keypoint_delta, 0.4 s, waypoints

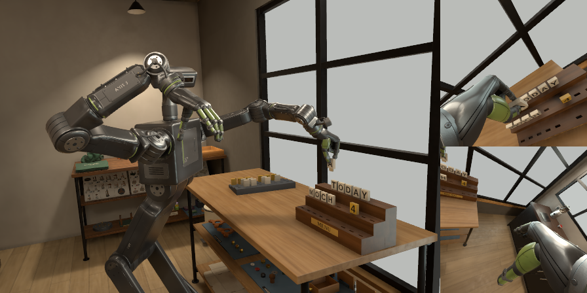R -63 101 872, 0 100 0, 95 0 -31, 96, tips 15 -12 123, 21 106 124, 4 106 125, -13 107 122, -28 104 102. L 436 269 1270, 5 100 2, -91 6 -40, 1, tips 15 -35 124, 16 -56 126, 6 -45 62, -10 -43 55, -22 -42 51. Base. Camera 566, -1 15 99, 100 6 0

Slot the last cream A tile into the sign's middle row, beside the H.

R500500500t500500500 L521611477507499504498499500t502487496i502514495m500500500r500500500l500500500 B500500500
